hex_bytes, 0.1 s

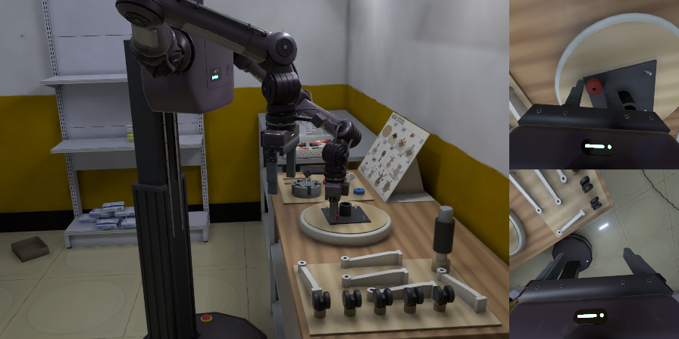R 52 356 1042, 0 100 0, -39 0 -92, 110. L 237 626 1456, -1 100 0, 27 1 96, 40. Base. Camera 693, -1 30 95, 100 3 0

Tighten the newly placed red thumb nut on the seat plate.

8008008008008008000007F68038057FF8017F2FFF800800800
